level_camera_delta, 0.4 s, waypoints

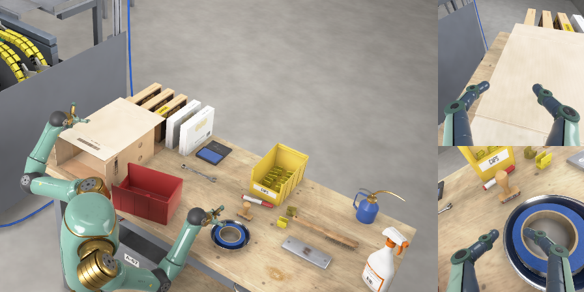R 148 1405 1400, 54 59 60, 59 24 -77, 25, tips 0 -18 96, 0 18 97. L -430 1285 1791, 32 50 80, 93 0 -37, 46, tips 0 29 97, 0 -28 97. Camera 1498, 6 61 79, 100 -10 0

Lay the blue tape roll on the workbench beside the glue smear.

R500504500500500500501t500500500i500500500 L500505500500500500499t500500500i500501500
